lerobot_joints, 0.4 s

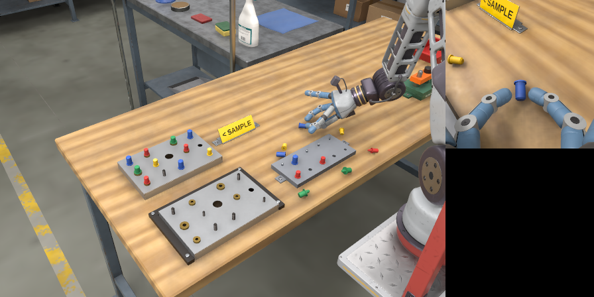R joints 34 33 131 89 59 -71, 773 -66 43, 58 64 -50, 74 -67 0, 126, tips 18 -104 128, 18 105 127, -18 18 146, -18 -18 146. Torso joints 383. Camera 73 761 757, 64 -46 -62, -59 -80 -2
{"j1.pos": 34.1, "j2.pos": 32.6, "j3.pos": 131.4, "j4.pos": 88.8, "j5.pos": 59.0, "j6.pos": -71.5, "grip.pos": 100, "thumb_x.pos": 18.4, "thumb_y.pos": -103.7, "thumb_z.pos": 128.0, "index_x.pos": 18.4, "index_y.pos": 105.2, "index_z.pos": 126.7, "middle_x.pos": -18.4, "middle_y.pos": 17.9, "middle_z.pos": 146.5, "ring_x.pos": -18.4, "ring_y.pos": -17.9, "ring_z.pos": 146.5, "t1.pos": 383.3}

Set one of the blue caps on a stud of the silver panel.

{"j1.pos": 33.9, "j2.pos": 32.9, "j3.pos": 131.2, "j4.pos": 89.2, "j5.pos": 58.9, "j6.pos": -71.8, "grip.pos": 100, "thumb_x.pos": 18.4, "thumb_y.pos": -103.5, "thumb_z.pos": 128.0, "index_x.pos": 18.4, "index_y.pos": 105.8, "index_z.pos": 126.1, "middle_x.pos": -18.4, "middle_y.pos": 18.3, "middle_z.pos": 146.8, "ring_x.pos": -18.4, "ring_y.pos": -18.3, "ring_z.pos": 146.8, "t1.pos": 383.3}
